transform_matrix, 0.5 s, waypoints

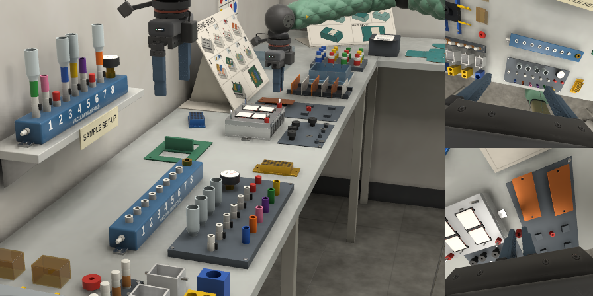R 702 -326 91, -1 0 -100, -12 -99 0, 13. L 693 556 329, 0 0 -100, 0 -100 0, 110. Base. Camera 194 1803 678, 29 -90 -34, -95 -31 0
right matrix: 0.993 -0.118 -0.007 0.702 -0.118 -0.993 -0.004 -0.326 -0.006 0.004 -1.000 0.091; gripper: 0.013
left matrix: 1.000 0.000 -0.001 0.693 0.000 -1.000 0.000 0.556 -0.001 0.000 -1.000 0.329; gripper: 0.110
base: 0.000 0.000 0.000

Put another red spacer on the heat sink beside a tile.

right matrix: 0.955 -0.296 0.003 0.777 -0.296 -0.955 -0.003 -0.269 0.004 0.002 -1.000 0.104; gripper: 0.008
left matrix: 1.000 0.000 0.000 0.693 0.000 -1.000 0.000 0.557 0.000 0.000 -1.000 0.328
